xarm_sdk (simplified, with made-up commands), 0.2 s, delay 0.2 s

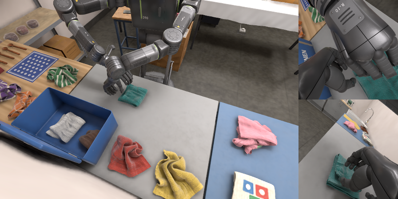R 454 -64 862, 6 31 -95, 20 93 31, 30, tips 15 24 124, 21 69 125, 4 69 125, -12 69 122, -28 72 109. L 546 -86 864, 6 30 -95, 20 93 30, 30, tips 15 -24 124, 21 -70 125, 4 -69 125, -12 -70 122, -27 -71 110. Base. Camera 969 207 1514, -53 -14 -84, -25 97 0
right.set_servo_cartesian([454.3, -63.5, 862.1, 161.8, -0.1, 167.9])
right.set_gripper_position(267)
right.move_thumb(15.0, 24.1, 124.5)
right.move_index(21.1, 69.1, 125.2)
right.move_middle(4.0, 69.5, 125.1)
right.move_ring(-12.4, 69.2, 122.0)
right.move_little(-27.9, 71.6, 109.1)
left.set_servo_cartesian([545.8, -86.5, 863.5, 162.3, 0.1, 168.0])
left.set_gripper_position(269)
left.move_thumb(15.0, -24.2, 124.2)
left.move_index(21.0, -69.7, 125.0)
left.move_middle(4.0, -69.4, 125.1)
left.move_ring(-12.4, -69.7, 121.7)
left.move_little(-27.1, -71.5, 109.5)
base.move(0.0, 0.0, 0.0)

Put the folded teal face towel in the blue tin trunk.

right.set_servo_cartesian([454.2, -63.8, 862.7, 161.8, -0.1, 167.9])
right.set_gripper_position(311)
right.move_thumb(15.0, 20.1, 124.5)
right.move_index(21.1, 73.1, 125.2)
right.move_middle(4.0, 73.5, 125.1)
right.move_ring(-12.4, 74.2, 122.0)
right.move_little(-27.9, 76.1, 109.1)
left.set_servo_cartesian([546.1, -85.2, 864.0, 162.2, 0.1, 168.2])
left.set_gripper_position(271)
left.move_thumb(15.1, -24.3, 124.2)
left.move_index(21.0, -69.5, 125.0)
